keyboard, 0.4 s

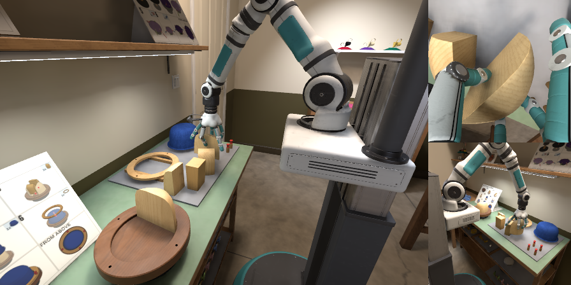R -10 421 967, 0 100 0, 67 0 75, 49, tips 0 -32 146, 99 -32 140, 17 27 146, -19 28 146, -100 -33 140. Base. Camera 1349, 1 40 92, 100 -2 0

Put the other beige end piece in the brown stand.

> a12 r83 s33 i2 q13 j2 x15 index -3 1 2 ring -1 -1 0
